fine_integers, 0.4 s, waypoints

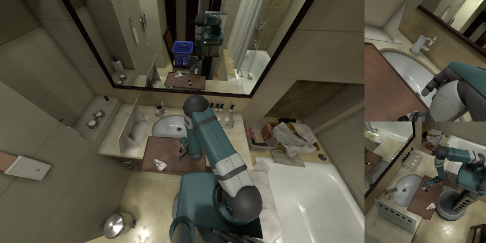R 400 241 880, 15 23 -96, 89 39 24, 22, tips 15 21 125, 15 73 126, 6 43 74. Base. Head 8 55. Camera 12 183 1756, 57 8 -82, 14 -99 0
40046,24107,87983,16803,26134,4390,2197,1536,2102,12480,1543,7251,12575,628,4346,7399,0,0,0,1403,9587

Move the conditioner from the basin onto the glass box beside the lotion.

39539,24472,88494,10806,26842,1376,2192,1545,2084,12413,1536,7271,12578,626,4350,7415,-5,0,1,1400,9570
